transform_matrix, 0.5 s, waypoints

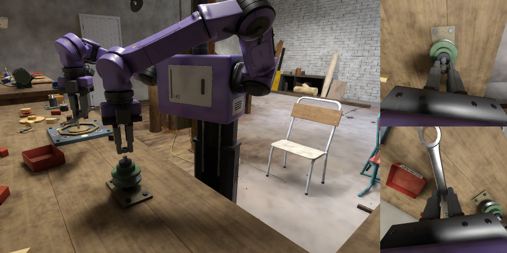R 442 -235 181, 0 0 -100, -57 82 0, 19. L 494 35 137, 1 0 -100, -84 54 0, 18. Base. Camera 876 499 379, -79 -53 -30, -55 83 -1
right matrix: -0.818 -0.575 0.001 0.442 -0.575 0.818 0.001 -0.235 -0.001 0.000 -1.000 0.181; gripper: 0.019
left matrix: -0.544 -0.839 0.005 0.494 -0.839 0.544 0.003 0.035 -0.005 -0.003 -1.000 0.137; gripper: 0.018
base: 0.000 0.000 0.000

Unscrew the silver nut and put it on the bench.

right matrix: -0.818 -0.575 0.002 0.442 -0.575 0.818 0.000 -0.234 -0.001 -0.001 -1.000 0.182; gripper: 0.001
left matrix: -0.991 0.133 0.004 0.519 0.133 0.991 -0.001 0.108 -0.004 0.000 -1.000 0.102; gripper: 0.000
